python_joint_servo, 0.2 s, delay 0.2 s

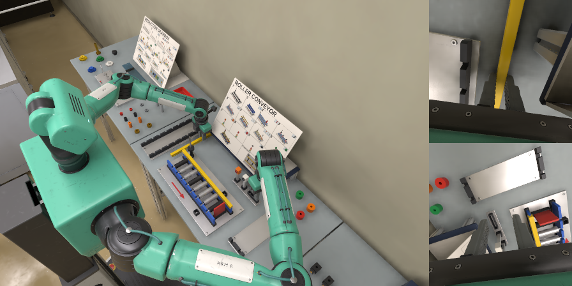R joints 81 53 -83 110 85 -92 -23, 550 -259 229, 0 -1 -100, -98 18 0, 38. L joints 68 40 -91 81 75 -72 43, 636 263 17, 0 1 -100, -1 -100 -1, 14. Torso joints 768. Base. Camera 79 -618 1217, 37 52 -77, 80 -60 -1
right.servo_j([1.415, 0.918, -1.443, 1.916, 1.480, -1.611, -0.398])
right.gripper.move(0.038)
left.servo_j([1.185, 0.697, -1.594, 1.418, 1.305, -1.263, 0.754])
left.gripper.move(0.014)
torso.move(0.768)
base.move(0.000, 0.000, 0.000)

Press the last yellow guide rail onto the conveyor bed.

right.servo_j([1.416, 0.918, -1.443, 1.917, 1.481, -1.612, -0.397])
left.servo_j([1.243, 0.757, -1.577, 1.530, 1.331, -1.333, 0.790])
left.gripper.move(0.000)
